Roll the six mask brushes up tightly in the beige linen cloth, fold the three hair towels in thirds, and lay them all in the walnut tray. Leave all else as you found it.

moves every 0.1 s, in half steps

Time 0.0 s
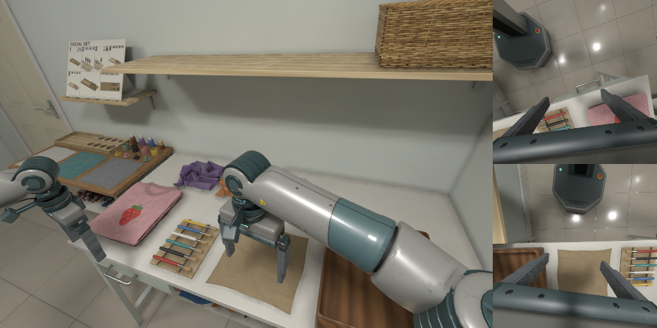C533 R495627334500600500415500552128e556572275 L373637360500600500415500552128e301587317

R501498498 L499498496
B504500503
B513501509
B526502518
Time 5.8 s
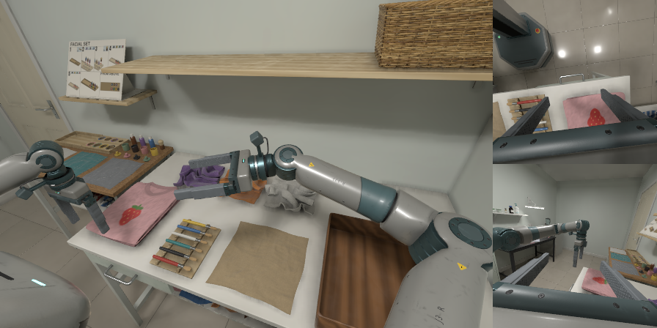C533 R453583372400508506507510599128e584592313 L361637382500600500407500536128e299588328

R583406603417556569500e539536457
R599426612415556567500e532532462
R611452616415556563500
R622482616414556559500
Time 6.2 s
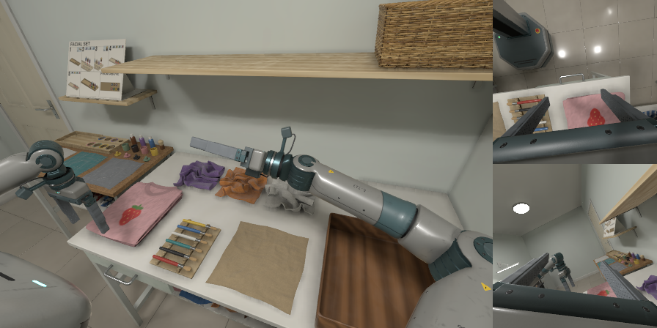C533 R468570390410482540522561577128e590596306 L361637382500600500407500536128e299588328

R630516608412554556500
R635548598411554552500e525528465
R637578582409552548500e523524465
R634604564409552542500e523520465
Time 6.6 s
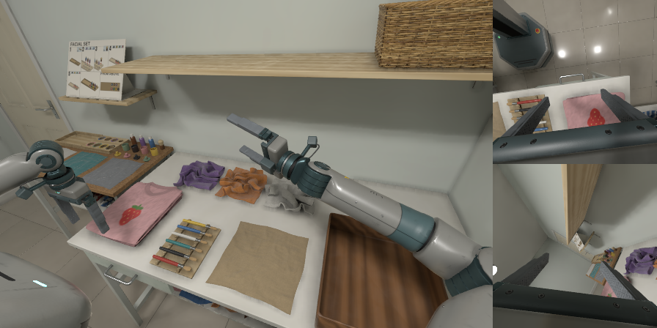C533 R489575408433487573514594530128e595600300 L361637382500600500407500536128e299588328

R628624543409548537500e518518469
R622634521410546533500e520510469
R615642498410544528500e520504469
R606646474412540523500e517500472
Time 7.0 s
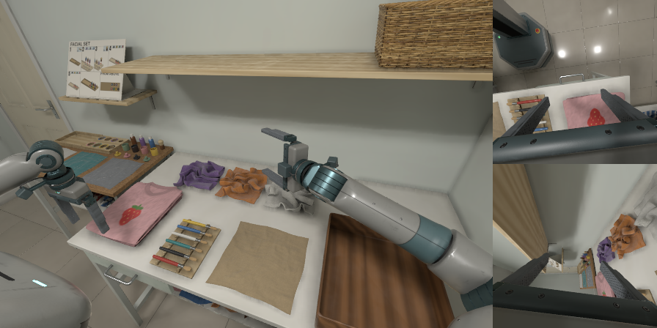C533 R510596413454518587495597477128e598602294 L361637382500600500407500536128e299588328

R593642451415536520500e515504473
R580636430418532517500e515502473
R567628412420528514500e514500475
R555618399423524511500e513500478
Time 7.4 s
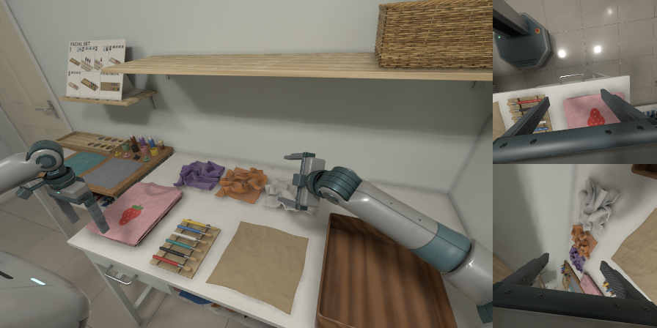C533 R524620404466553578477575438128e601603289 L361637382500600500407500536128e299588328

R545602390426520509500e513500478
R537586385432516507500e510500481
R529572381436512506500e510502481
R525560383440508506500e510500481
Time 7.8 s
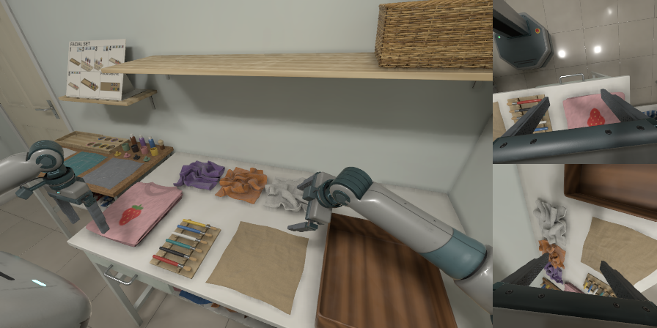C533 R531635386470578554466544417128e603603285 L361637382500600500407500536128e299588328

R521548387446506504500e506502487
R518536397452504504500
R514524404458502501500
R512518416464500501500
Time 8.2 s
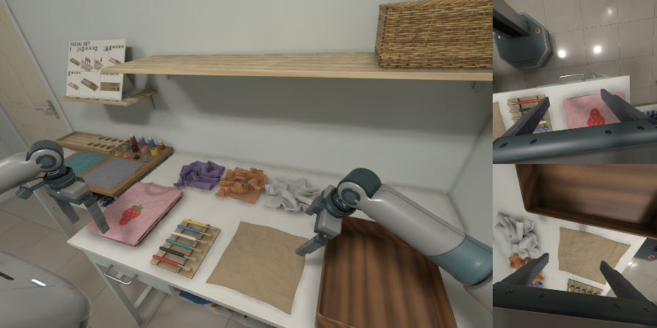C533 R534643368469590531463518409128e605603282 L361637382500600500407500536128e299588328

R510512427468500502500
R508508439475500501500e502504495
R507504452479500502500
R504502466486500501500
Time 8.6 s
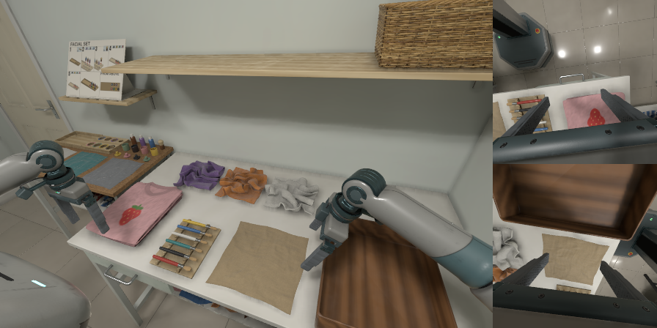C533 R535645358468593516462503407128e606603281 L361637382500600500407500536128e299588328

R503500480
hold
hold
hold
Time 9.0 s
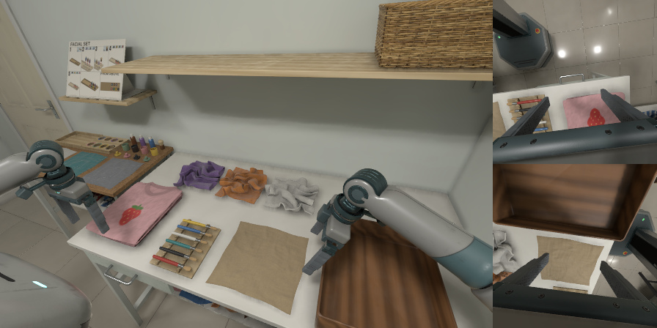C533 R535645355468594513462500407128e606603280 L361637382500600500407500536128e299588328

hold
hold
hold
R501496497
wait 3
L517504504500510500494
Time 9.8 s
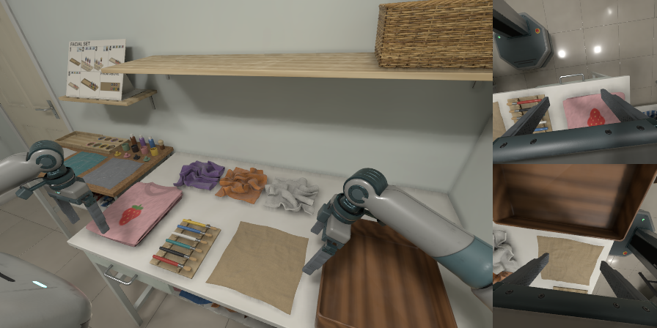C533 R535644355468594513462500407128e606603280 L361637382500600500407500536128e299588328

L535510512500520500488
L552514518500530500500
L563516523500536500492
L568518527502540499500
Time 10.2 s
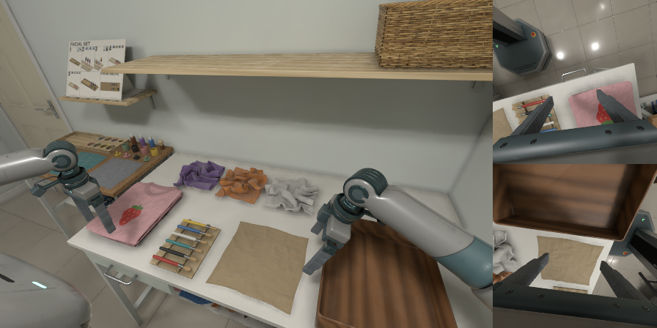C533 R535644355468594513462500407128e606603280 L369640385499600499414500551108e303569331

L571522528502542499492
L574522529501542497500
L578524530501544497492
R500498496 L581524531501546497500
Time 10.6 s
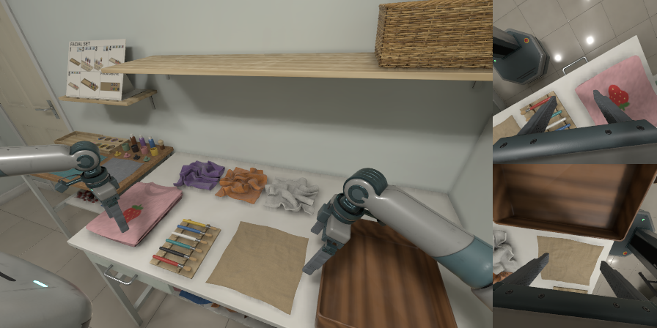C533 R535645355468594513462500407128e606603280 L381644391499600499429500570092e314556340

L581526533501548497491
L583524532501548497500
L583526532501548497492
L583526532501548497500
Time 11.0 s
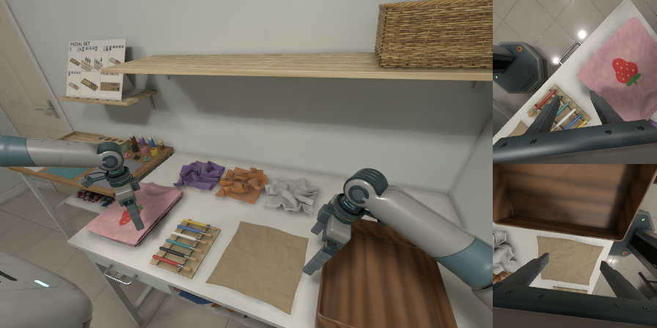C533 R536645355468594513462500407128e606603280 L394648396500600499450500587075e327550352

L584526534501548497491
L584526534501548497500
L584526534502548499492
L581526533502548499500
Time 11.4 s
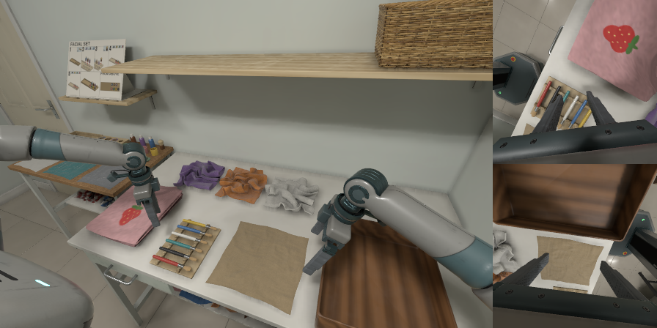C533 R536645355468594513462500407128e606603280 L408653402500600499476500597058e340549362

L581526531502548499492
L579524532501546497500
L576524531501546497492
L574522531501544497500
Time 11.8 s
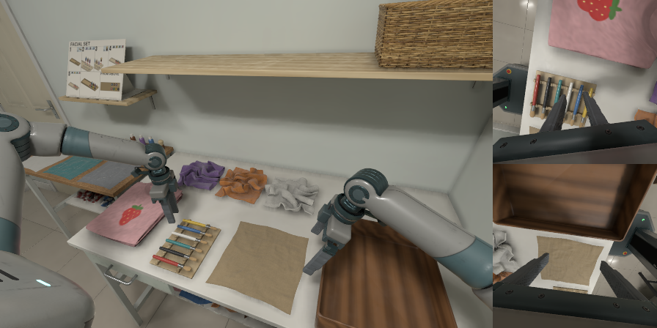C533 R536645355468594513462500407128e606603280 L421657408500600500502500600042e353550370

L571522528502542499494
L570520526502540499500
L566522526500538500494
L561520526500536500500
